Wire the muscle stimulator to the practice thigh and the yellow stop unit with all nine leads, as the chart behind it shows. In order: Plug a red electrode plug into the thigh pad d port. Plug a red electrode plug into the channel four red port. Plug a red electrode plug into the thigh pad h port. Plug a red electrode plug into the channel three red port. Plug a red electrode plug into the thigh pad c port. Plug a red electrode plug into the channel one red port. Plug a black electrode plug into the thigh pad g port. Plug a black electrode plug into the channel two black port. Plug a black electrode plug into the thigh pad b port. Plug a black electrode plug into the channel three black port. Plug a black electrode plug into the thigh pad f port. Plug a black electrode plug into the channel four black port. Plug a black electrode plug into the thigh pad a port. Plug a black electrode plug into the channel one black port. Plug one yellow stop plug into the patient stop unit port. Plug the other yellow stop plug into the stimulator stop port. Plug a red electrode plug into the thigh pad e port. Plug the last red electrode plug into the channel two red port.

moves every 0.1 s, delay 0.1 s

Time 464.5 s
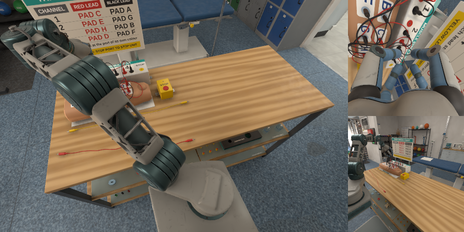C556 R412614397502581558506442581036t500473658i528500657m500527658r473500658e457561310 E482556

R533503494500491484500e508492488
R533504494500491483500
R533505495499492483500
R533506494497492484500
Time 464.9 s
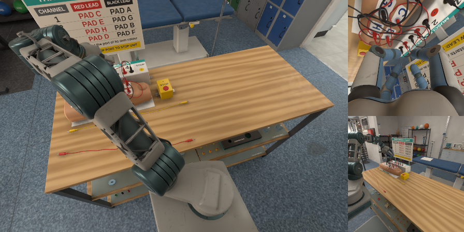C556 R428616394515579560478444579036t500473658i528500657m500527658r473500658e462556304 E482556

R533507494496492484500
R534508495496492484500
R533508495496493483500
R532508494495493484500
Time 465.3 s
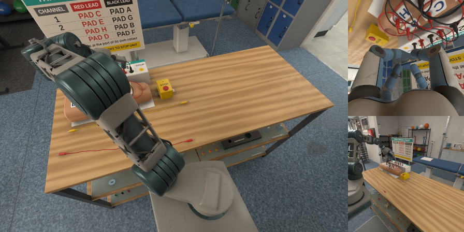C556 R443619391526577559455455578036t500473658i528500657m500527658r473500658e466554302 E482556

R532509494494493484500
R533510494493493484500
R533511494493493484500
R533511495493493485500
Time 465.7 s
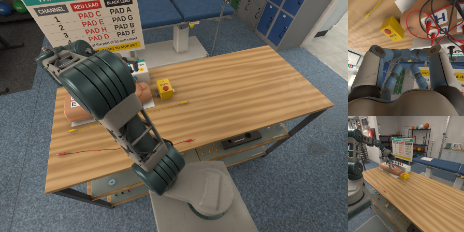C556 R456623389536575556440473575036t500473658i528500657m500527658r473500658e468553302 E482556

R532511495492494485500
R532513494491494485500
R531514494491494485500
R531515495491494485500
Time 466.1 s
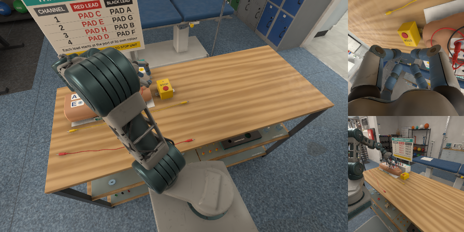C556 R470628386547572552429496570036t500473658i528500657m500527658r473500658e470552303 E482556

R531517496490494485500
R530520496490494486500
R529523496490494486500
R527527496489495486500
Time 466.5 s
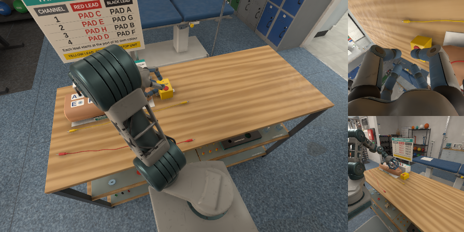C556 R484635384558567547424522562036t500473658i528500657m500527658r473500658e470553307 E482556

R525532498489495487500
R521540500489495488500
R517545501489496490500
R510541501491497493500
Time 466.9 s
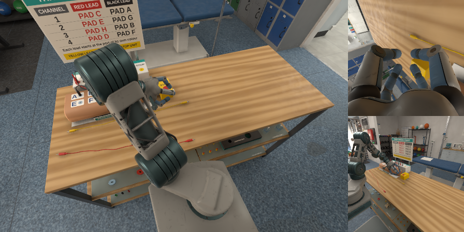C556 R495649383567562541427546550036t500473658i528500657m500527658r473500658e466559317 E482556

R505533501494498496500
R502518501497499498500
hold
R500500500
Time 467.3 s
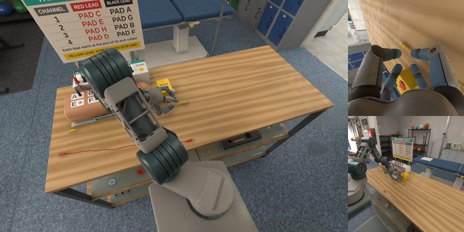C556 R498663384571560537430557543036t500473658i528500657m500527658r473500658e460568327 E482556

hold
R502500501
R514501505
R527502510
